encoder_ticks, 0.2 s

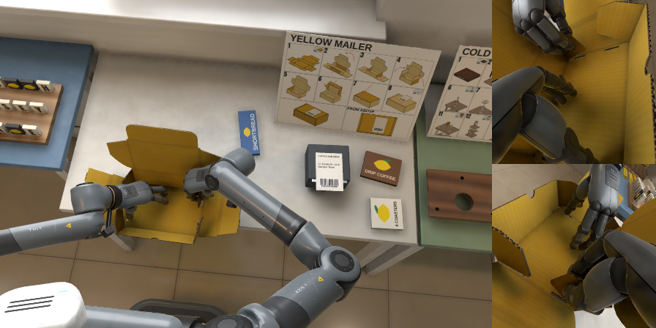R joints 39 52 -58 105 89 -56 -44, 476 -80 49, -7 1 -100, -1 100 1, 0, tips 18 39 122, 24 54 124, 6 52 123, -13 41 58. L joints 25 58 -66 121 35 -38 19, 437 69 24, 0 -4 -100, -57 82 -3, 90, tips 17 7 123, 28 -100 125, 6 -100 125, -13 -40 67. Torso joints 629. Base. Camera 88 -239 1298, 37 3 -93, 10 -99 1
2492,2643,1393,3247,3059,1410,1551,0,18,39,122,24,54,124,6,52,123,-13,41,58,2338,2709,1295,3422,2446,1615,2265,90,17,7,123,28,-100,125,6,-100,125,-13,-40,67,629,0,0,2048

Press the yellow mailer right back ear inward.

2488,2629,1383,3225,3053,1411,1541,0,18,53,117,23,44,120,6,46,121,-13,41,57,2347,2748,1315,3477,2473,1596,2276,90,17,7,123,28,-100,125,6,-100,125,-13,-40,67,629,0,0,2048
